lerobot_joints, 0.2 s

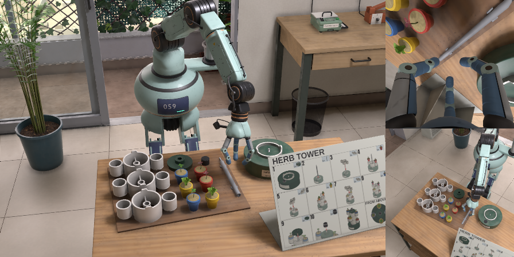R joints -19 46 81 -23 36 -74, 608 167 115, 27 -11 -96, -32 93 -20, 47, tips 0 -32 147, 27 16 147, -27 16 147. Torso joints 284. Base. Camera 2030 -200 1142, -85 12 -52, 16 99 -2
{"j1.pos": -19.1, "j2.pos": 45.6, "j3.pos": 81.2, "j4.pos": -23.3, "j5.pos": 35.6, "j6.pos": -74.0, "grip.pos": 33, "thumb_x.pos": 0.0, "thumb_y.pos": -31.8, "thumb_z.pos": 146.8, "index_x.pos": 27.0, "index_y.pos": 15.6, "index_z.pos": 146.8, "middle_x.pos": -27.0, "middle_y.pos": 15.5, "middle_z.pos": 146.8, "t1.pos": 283.6, "forward.pos": 0.0, "left.pos": 0.0, "turn_left.pos": 0.0}

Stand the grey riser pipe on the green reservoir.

{"j1.pos": -16.7, "j2.pos": 48.9, "j3.pos": 77.6, "j4.pos": -11.0, "j5.pos": 41.9, "j6.pos": -76.9, "grip.pos": 34, "thumb_x.pos": 0.0, "thumb_y.pos": -32.1, "thumb_z.pos": 147.0, "index_x.pos": 27.6, "index_y.pos": 15.8, "index_z.pos": 147.0, "middle_x.pos": -27.6, "middle_y.pos": 15.7, "middle_z.pos": 147.0, "t1.pos": 283.6, "forward.pos": 0.0, "left.pos": -0.2, "turn_left.pos": 0.0}
